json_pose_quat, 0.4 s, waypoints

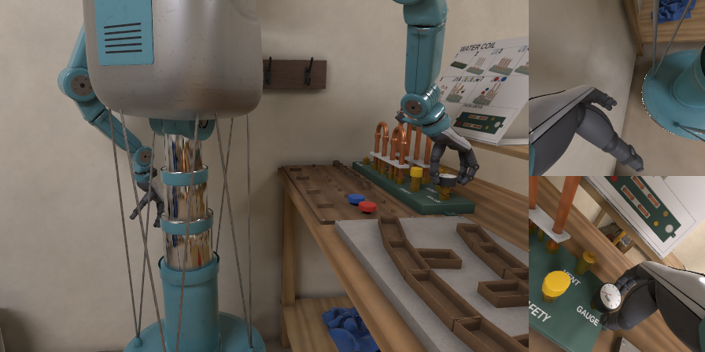R 276 -620 844, 0 0 -100, 61 -79 0, 50, tips 15 14 124, 21 79 125, 4 79 125. L 71 255 622, -52 0 -85, -85 0 52, 96, tips 15 12 123, 21 -106 124, 4 -106 125. Base. Camera -720 -690 1078, 83 50 -25, 52 -85 0
{"right": {"position": [0.276, -0.620, 0.844], "rotation": [0.001, 0.947, 0.322, -0.002], "gripper": 0.050, "thumb": [0.015, 0.014, 0.124], "index": [0.021, 0.079, 0.125], "middle": [0.004, 0.079, 0.125]}, "left": {"position": [0.071, 0.255, 0.622], "rotation": [0.191, 0.681, -0.681, -0.192], "gripper": 0.096, "thumb": [0.015, 0.012, 0.123], "index": [0.021, -0.106, 0.124], "middle": [0.004, -0.106, 0.125]}, "base": [0.000, 0.000, 0.000]}

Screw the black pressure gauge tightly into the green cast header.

{"right": {"position": [0.289, -0.626, 0.845], "rotation": [0.002, 0.946, 0.323, -0.002], "gripper": 0.052, "index": [0.021, 0.080, 0.125], "middle": [0.004, 0.080, 0.125]}, "left": {"rotation": [0.190, 0.681, -0.681, -0.191]}}
